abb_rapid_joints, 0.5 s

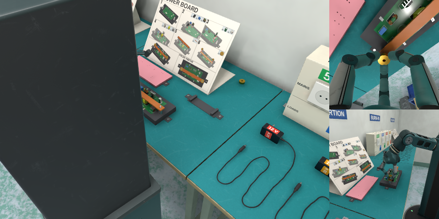R joints 47 11 93 -16 -68 -156, 347 -330 81, -2 0 -100, -35 94 1, 20, tips 0 -18 152, 16 9 152, -16 9 152. Torso joints 828. Base. Camera -426 51 754, 57 -41 -71, -60 -80 -2
MoveAbsJ [47.0,10.8,93.1,-16.2,-67.5,-156.5], vmax, fine, tool0;
g_MoveTo 19.7;
Set_thumb [0.0,-18.2,151.5];
Set_index [15.5,9.0,151.7];
Set_middle [-15.9,9.2,151.9];
Set_torso [827.7];
Set_base [0.0,0.0,0.0];

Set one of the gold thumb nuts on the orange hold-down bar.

MoveAbsJ [46.9,10.9,91.6,-16.6,-66.2,-156.0], vmax, fine, tool0;
g_MoveTo 5.0;
Set_thumb [0.0,-6.8,145.9];
Set_index [1.5,-1.0,142.7];
Set_middle [-1.9,-2.8,144.0];
